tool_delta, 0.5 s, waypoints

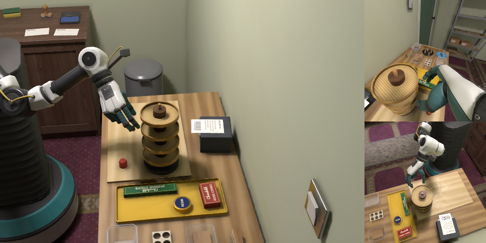R -150 884 1130, 48 87 7, 14 -1 -99, 57, tips 15 11 124, 23 83 126, 6 82 125, -10 41 62, -21 38 57. Base. Camera 1095, 0 62 78, 100 0 0

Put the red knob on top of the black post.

R387492605494497511499t500500500i500500500m500500500r500500503l500501502 B500500500
